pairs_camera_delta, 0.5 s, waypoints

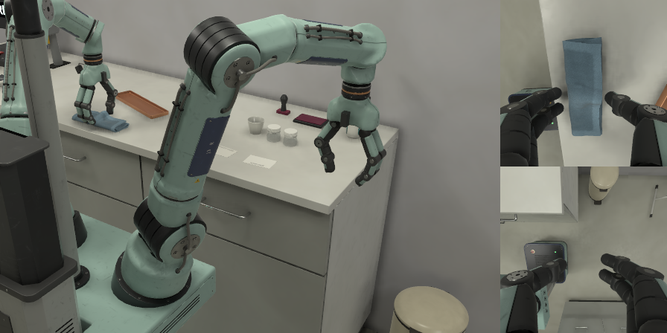R 218 6 1254, -2 88 47, 83 27 -48, 58, tips 0 -41 177, 15 39 178, -15 39 178. L -510 -179 1882, -2 89 46, 50 -39 77, 75, tips 0 49 177, 15 -48 178, -15 -48 178. Camera 766, 2 -89 -46

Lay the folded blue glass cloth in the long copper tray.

R: position x=+0 y=+0 z=+0 grip=+1 thumb thumb_x=+0 thumb_y=+0 thumb_z=+0 index index_x=+0 index_y=+0 index_z=+0 middle middle_x=+0 middle_y=+0 middle_z=+0 | L: position x=+0 y=+15 z=+8 rotation rx=+0.1 ry=+0.0 rz=+0.0 grip=+2 thumb thumb_x=+0 thumb_y=+1 thumb_z=+0 index index_x=+0 index_y=+0 index_z=+0 middle middle_x=+0 middle_y=+0 middle_z=+0
